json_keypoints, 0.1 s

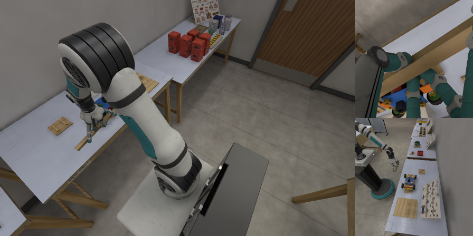R 583 -20 1056, 14 -1 -99, 99 9 14, 16, tips 0 -19 146, 100 -33 140, 9 12 146, -9 12 146, -90 -29 145. Base. Camera -17 126 1735, 32 -49 -81, -83 -55 0
{"arm": {"points": [566.3, -18.9, 1175.2, 565.2, -21.2, 1053.9, 601.1, -18.1, 1058.9], "thumb": [0.0, -18.6, 146.2], "index": [100.0, -32.8, 139.8], "middle": [9.5, 11.6, 145.9], "ring": [-9.4, 11.7, 146.3], "little": [-89.7, -28.6, 144.9]}, "base": [0.0, 0.0, 0.000]}

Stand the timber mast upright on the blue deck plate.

{"arm": {"points": [580.1, -34.2, 1191.5, 602.1, -39.1, 1073.2, 622.0, -35.5, 1078.6], "thumb": [0.0, -0.5, 135.3], "index": [99.9, -32.7, 140.3], "middle": [12.6, -1.3, 140.8], "ring": [-13.0, -0.5, 142.0], "little": [-89.4, -28.5, 145.1]}, "base": [0.2, 0.1, 0.000]}
